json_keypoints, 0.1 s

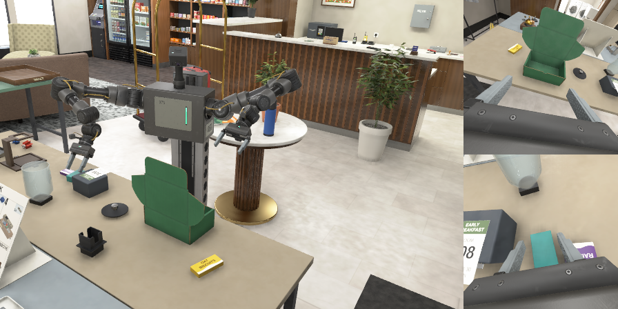R 535 -339 61, 67 -7 -74, -11 -99 0, 64. L 448 405 263, 84 -22 -50, -23 -97 5, 110. Base. Camera 1927 824 904, -88 -24 -40, -28 96 5
{"right": {"points": [455.2, -330.4, 150.2, 539.8, -297.0, 61.4, 530.9, -380.8, 61.3]}, "left": {"points": [346.9, 432.0, 322.9, 432.5, 342.1, 266.2, 462.6, 468.4, 260.3]}, "base": [0.0, 0.0, 0.000]}

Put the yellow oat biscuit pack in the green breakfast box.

{"right": {"points": [462.2, -331.0, 128.1, 546.8, -297.3, 39.4, 538.0, -381.1, 39.1]}, "left": {"points": [346.9, 431.7, 323.1, 432.5, 341.8, 266.3, 462.5, 468.1, 260.5]}}
